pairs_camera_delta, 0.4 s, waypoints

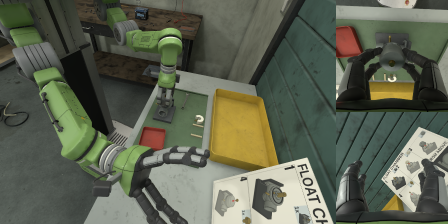R 37 145 278, 90 28 -34, -23 96 18, 126, tips 18 -74 147, 18 74 147, -18 74 147, -18 -74 147. L -9 -59 720, -6 68 73, 24 -69 68, 41, tips 19 29 146, 18 -28 146, -18 -28 146, -18 29 146. Base. Camera 591, 7 -69 -72

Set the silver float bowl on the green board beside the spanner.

R: position x=+0 y=+0 z=+0 thumb thumb_x=+0 thumb_y=+0 thumb_z=+0 index index_x=+0 index_y=+0 index_z=+0 middle middle_x=+0 middle_y=+0 middle_z=+0 ring ring_x=+0 ring_y=+0 ring_z=+0 | L: position x=+0 y=-4 z=-4 grip=-15 thumb thumb_x=+0 thumb_y=-15 thumb_z=-4 index index_x=+0 index_y=+24 index_z=-8 middle middle_x=+0 middle_y=+24 middle_z=-8 ring ring_x=+0 ring_y=-24 ring_z=-8 | base forward=+0 left=+0 turn_left=+0.0
